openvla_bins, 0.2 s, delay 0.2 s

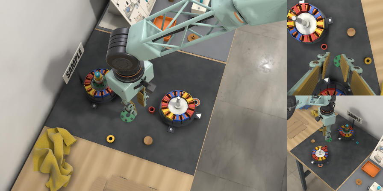R -23 34 1143, 8 45 89, -68 67 -28, 34. Camera 1131, -5 -45 -89

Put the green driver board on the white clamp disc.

124 132 136 128 128 128 50
